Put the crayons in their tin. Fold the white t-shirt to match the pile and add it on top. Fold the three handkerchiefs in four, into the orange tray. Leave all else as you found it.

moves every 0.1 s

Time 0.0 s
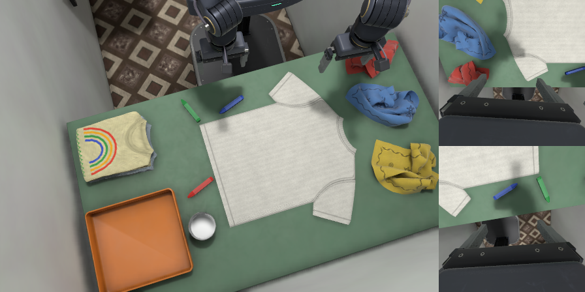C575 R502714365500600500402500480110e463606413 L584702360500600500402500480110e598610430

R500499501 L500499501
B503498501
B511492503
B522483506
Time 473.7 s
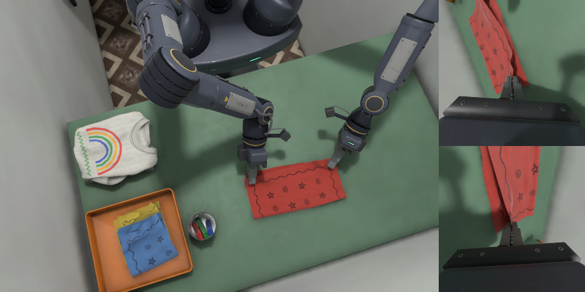C575 R524743286499570429519430431002e476641321 L584744298467571438533570563002e623647387

R499505504 L500504500
R499503503 L499503500
R499502502 L499501501
L499500501
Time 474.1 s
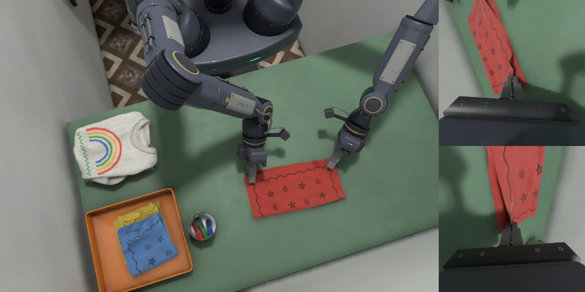C575 R524745287499570429519430431002e477642321 L584745298467571438533570563002e623648387

hold
R499499501
hold
R499499501500500500512 L499499501500501500512
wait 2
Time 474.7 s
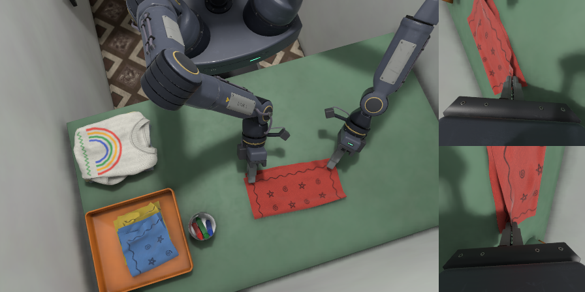C575 R524745287499570429519430431002e477642321 L584745298467571438533570563002e623648387

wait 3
L500501501
R499501501
L500500501
R499500501
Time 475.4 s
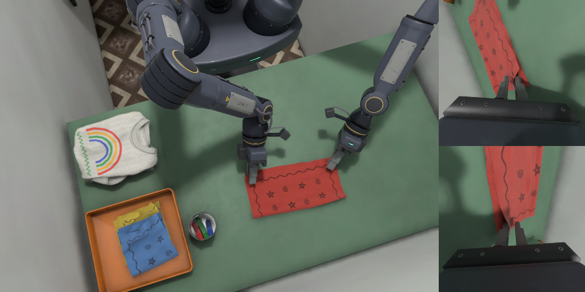C575 R524744287499570428519430431013e477642321 L584744298467571438533571563014e623648387

L499499501
R499499501
R499498501 L499498501e502502502
hold
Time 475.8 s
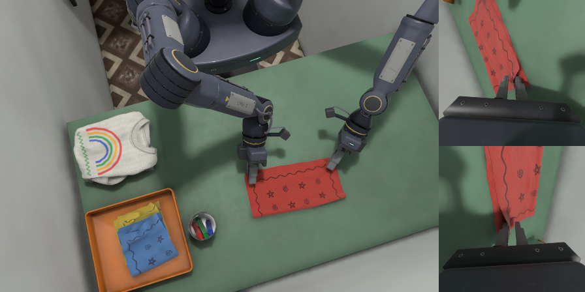C575 R524744287499570429519430431014e477641321 L584744298467571438533570563014e624648388

hold
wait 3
R498499500
hold
hold
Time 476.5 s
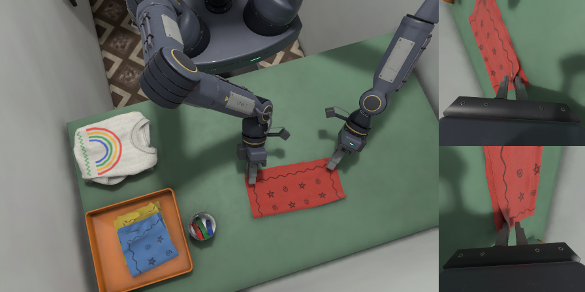C575 R524744287499570429519430431014e477641321 L584744298467571438533570563014e624648388

hold
R499499502 L500498502
R498498504 L502498504
R496497507 L503498506
R494497509 L504497508
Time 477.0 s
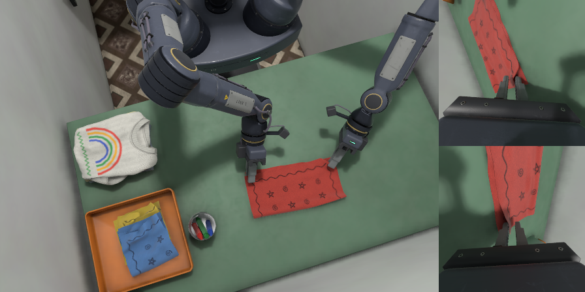C575 R523743288499570429519430431014e476640321 L585744299467571438533570563014e624648389

R494496511 L505496510
R494495511 L506495512
R494494510 L506494511e505499514
R495493509 L506493511e505499514
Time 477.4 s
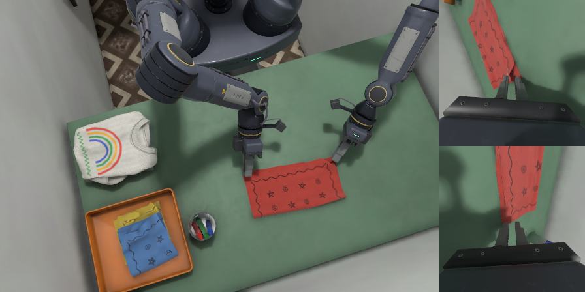C575 R521741293499570429519430431014e475638323 L588742304467571438533570563014e626647395

R496492508 L505491510e503496513
R497490507 L504489509e502495512
R497490505 L504489509e501495512
R498490505 L504489508e501496512
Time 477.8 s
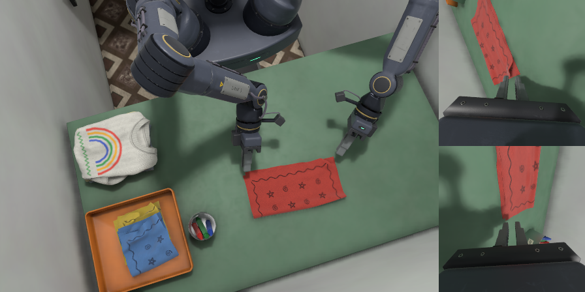C575 R520737295499570429519430431014e474634324 L591738308467571438533570563014e627645401

R498491505 L503490507e502498512
R498491504 L502491507
R498494503 L502494505
R499496502 L501496503
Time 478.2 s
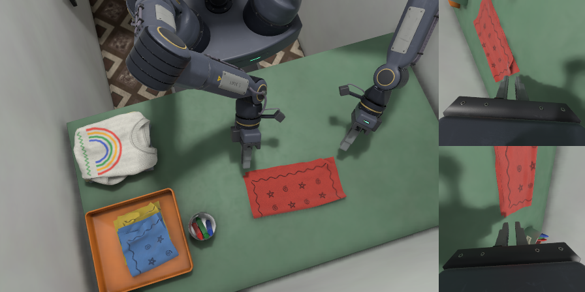C575 R519734297499570429519430431014e473632326 L592734310467571438533570563014e627643406

L500497502
hold
hold
hold
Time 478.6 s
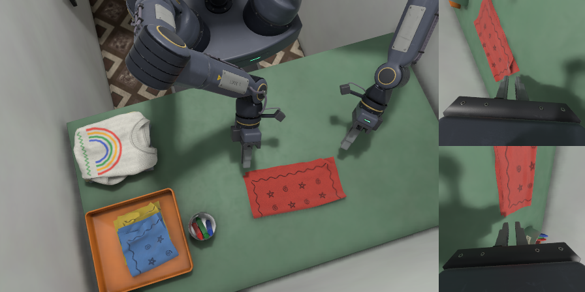C575 R519734297499570429519430431014e473631326 L592734311467571438533570563014e627643406

R501499500501502499540 L500498502500499499540
R504498500502504498540 L502496506501498499540
R509496499504507498540 L504493511503497499540
R513495498506511497540 L506491515504496499540
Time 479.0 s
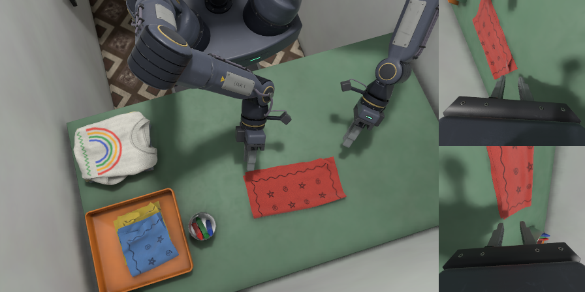C575 R521733297496573431513432428035e473631326 L593732313469573439532569565028e626639408

R516495498507513496529 L507489517504495498540
R516495498507513496500 L508488518505495498538
R517494498508514496500 L508487519505495498500
R518494498508515496500 L508488520505495498500
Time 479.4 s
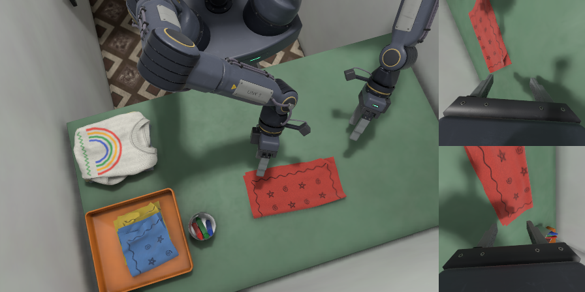C575 R530731295486581444491442419064e477633326 L598727322477578442528562573080e619629412

R518494498507514496500 L509488520505495498500
R517494497507514496500 L509487519505494498500
R518494498508514496500 L509487519506494498500
R518494498508514496500e509514494 L508488519506495498500
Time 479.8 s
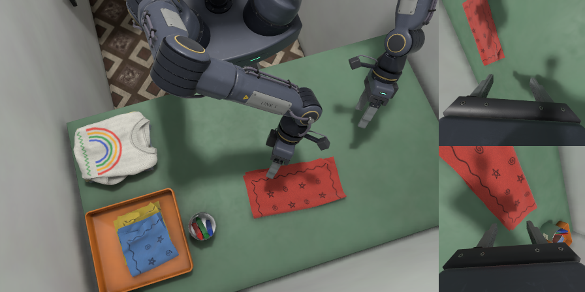C575 R539728294480588458470453417064e482637325 L602722330484583447523555580080e611619417

R518495497507514495500 L508488519505495498500
R518497497507514495500 L507489518505495498500
R521499498506515494500 L506490518506494498500
R522501497504515494500 L505491516506494499500
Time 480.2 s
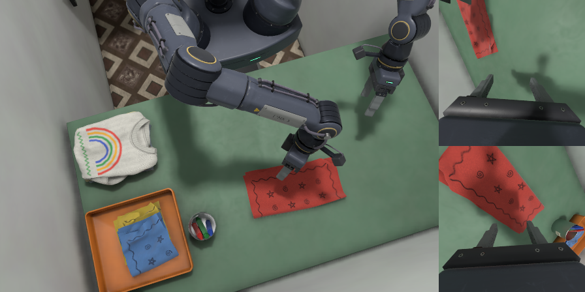C575 R548728293479594472448465422064e487643323 L605717338491588453517548586080e602612421

R523503497502515493500 L505491515505494499500
R524505498502515493500 L504492514506494500500
R524506498502514493500 L503493514506494500500
R524506497502514492500 L504493513506494499500
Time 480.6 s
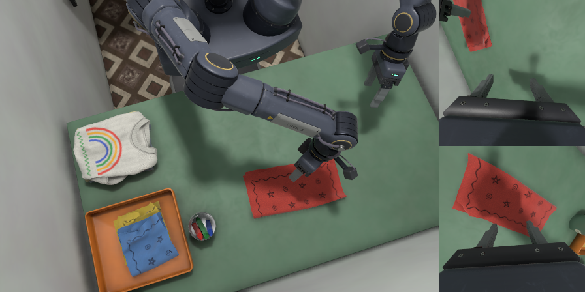C575 R558730292482596479431473433064e496650324 L607715344494591459510541591080e596608423

R523506497502515492500 L503493513506494499500
R525506498502515492500 L503492514506493500500
R524506498502514493500 L504493514506493500500
R524505498502515493500 L504493514506494499500
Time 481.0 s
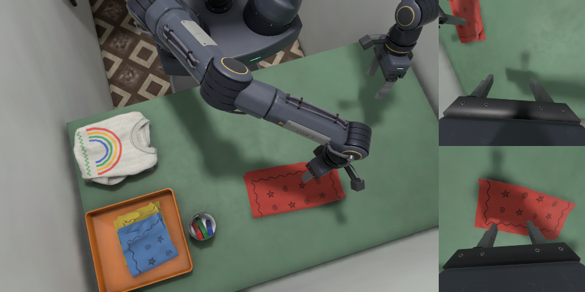C575 R570733291490599487413485453064e503658326 L609712350499595469499531595080e591605425

R525506497502515492500 L503493514506494499500
R524506497502514492500 L503492513506494500500
R522505498502514493500 L503493512505494500500
R519504498501512494500 L503494511505495499500
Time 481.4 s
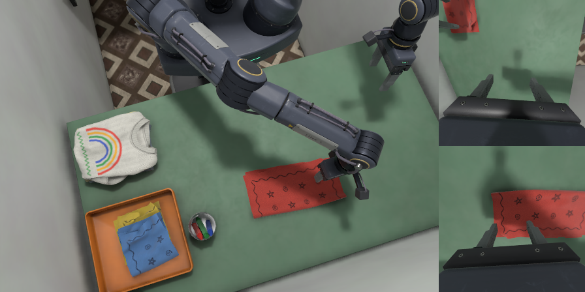C575 R581736289498600492404496473064e512667330 L611709355502597477491523597080e587604427

R514503499500509496500 L501495509504496499500
R508502499500505497500 L500497506502498500500
hold
R500499501500501499500 L499499501
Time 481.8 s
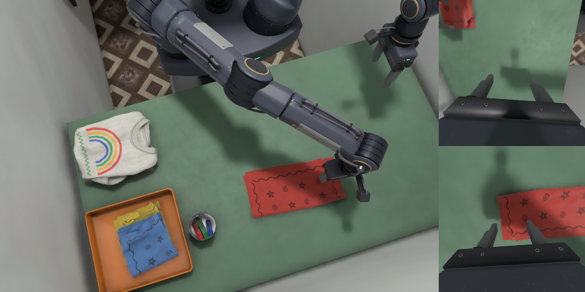C575 R584737289501600492402499480064e516671333 L612708357503598480488521597080e586603427

hold
R499499501
hold
R499501501
R499502501
